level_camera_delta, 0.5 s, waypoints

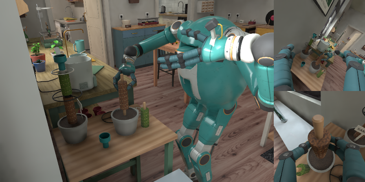R -87 407 962, -18 59 -79, -98 0 22, 40, tips 0 -28 145, 12 29 146, -12 29 146. L 106 130 597, -79 7 61, 53 -44 73, 126, tips 0 75 145, 12 -74 147, -12 -74 147. Base. Camera 665, -2 41 91, 100 4 0

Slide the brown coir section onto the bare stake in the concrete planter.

R499512500500500500485t500527490i500477493m500477493 L500500500 B500500500
